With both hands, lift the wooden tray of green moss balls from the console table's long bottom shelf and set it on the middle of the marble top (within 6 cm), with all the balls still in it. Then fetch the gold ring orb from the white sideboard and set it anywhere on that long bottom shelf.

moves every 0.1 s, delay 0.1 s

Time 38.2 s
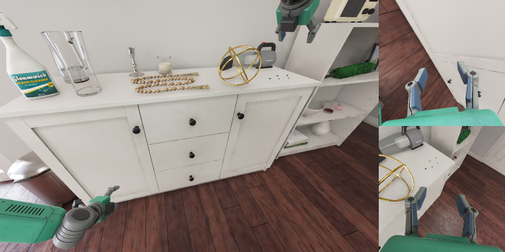C536 R584508371559558556569500428065e611485279 L420656323502568573501427568064e357563270 E500536

B500511536
B500510533
B500508529
B500507526
B500506522
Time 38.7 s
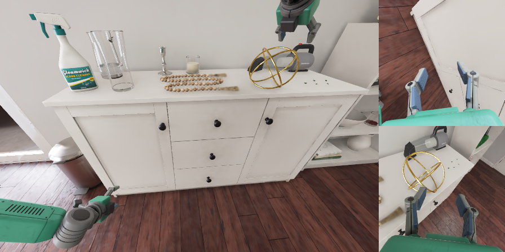C536 R584508371559558556569500428065e611485279 L420656323502568573501427568064e358563270 E500536

B500505518
B500504515
B500503511
B500502507
hold
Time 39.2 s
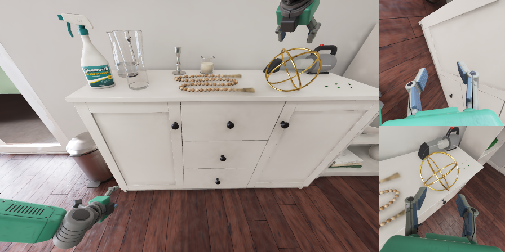C536 R585508371559558556569500428065e611485279 L420656323501568573501427568064e357563270 E500536

hold
hold
R503501501
R506504504
R511509509
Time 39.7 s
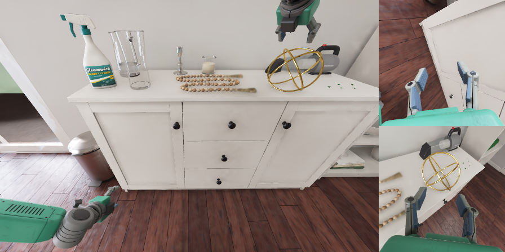C536 R585508371559558556569500428065e611486279 L420656323501568573501427568064e357563270 E500536

R515514513
R518518516
R519519517500501500497
R519518516
R518515515501500500493
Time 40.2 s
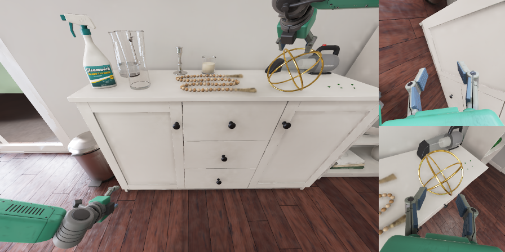C536 R592517379559558556568500427065e613490282 L420656323501568573501427568064e357563270 E500536

R517514514
R515513512500500500490
R512511510
R510507508
R507505505
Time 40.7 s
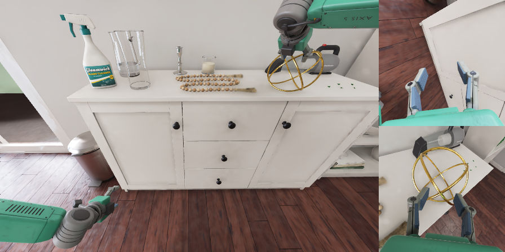C536 R601525387560558555568500427055e615496285 L420656323501568573501427568064e357563270 E500536

R505503502
R502500500
hold
hold
hold
hold
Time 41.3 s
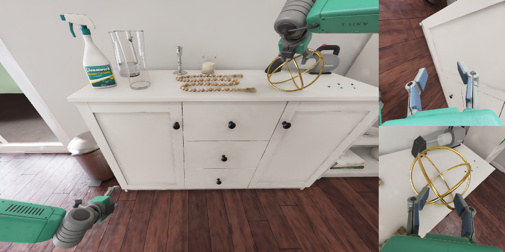C536 R603527389560558556568500427055e615497286 L420656323501568573501427568064e357563270 E500536

hold
R500498499
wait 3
R500499499500500500460
R500499499500500500460
R501499499500500500460
hold
hold
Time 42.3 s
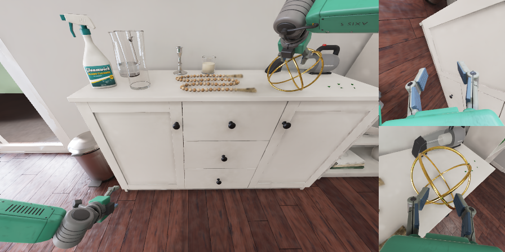C536 R602527389560558555568500427055e615497286 L420656323501568573501427568064e357563270 E500536

R500498499501500500460
R500498499501500500471
hold
hold
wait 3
R501493498
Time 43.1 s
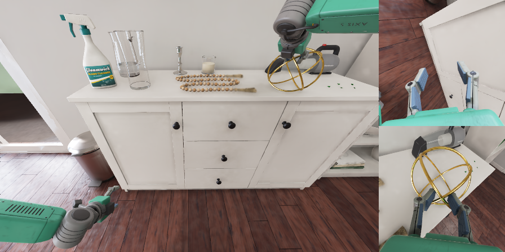C536 R602527389560558556568500427029e615497286 L420656323501568573501427568064e357563270 E500536

R500487498
R498477497500499500500
R493470495500497500500
R483473488501493499500
R472481480502489499500
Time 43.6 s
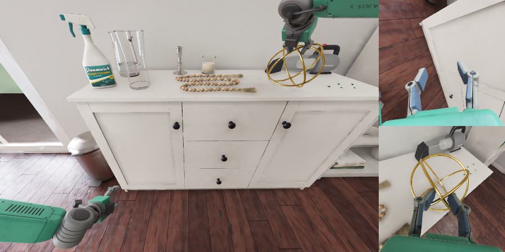C536 R600517387557559557571500429028e613494284 L420656322501568573501427568064e357563270 E500536

R463489474501485499500e512495488
R457495471500483500500e513497489
R455498470500482500500
R454498470501482500500
R454499470501481500500
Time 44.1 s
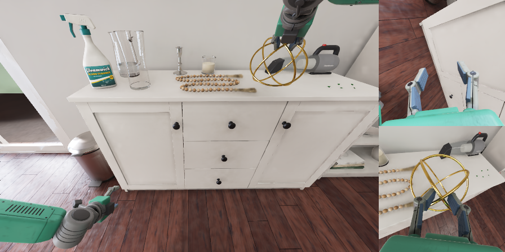C536 R578515373538558572589500454028e619490277 L420656323501568573501427568064e357563270 E500536

R454499470500481500500
R454499469500482500500
R454498469500482500500
R453499469500481500500e499500500
R454499470500481500500
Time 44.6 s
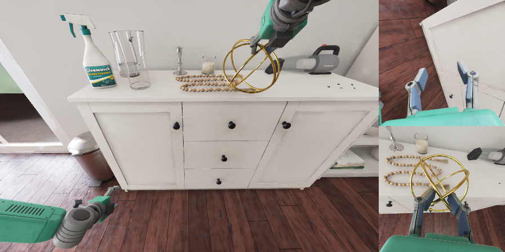C536 R553515357511558581599500487028e621487273 L420656323501568573501427568064e357563270 E500536

R454499470500482500500
R454498469501482500500
R454498469501481501500
R454499469501481501500
R454499469500482500500e488500509
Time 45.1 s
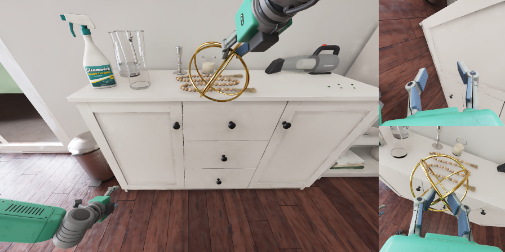C536 R527515341482558579598500522028e619485273 L420656323501568573501427568064e357563270 E500536

R454498469500482500500e487500510
R455498469501481501500
R455498469501481501500
R455499469501482501500
R456502470500482501500
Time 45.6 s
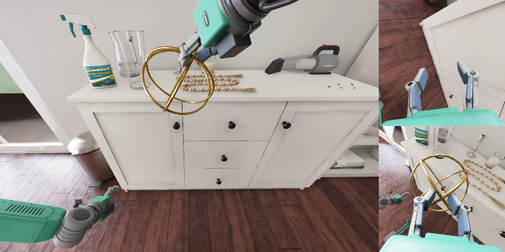C536 R502515325456559568584500554028e611483277 L420656323501568573501427568064e357563270 E500536

R465515473500484501500
R478530480501489501500
R493542488501494500500e497518518
R504549494
R510552497
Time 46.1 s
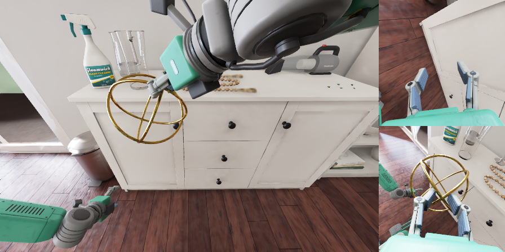C536 R489531314443558558571499570028e604487284 L420656323501568573501427568064e358563270 E500536

R510551497
R510551497e502533521
R510552498
R510552498
R509551497e502540519
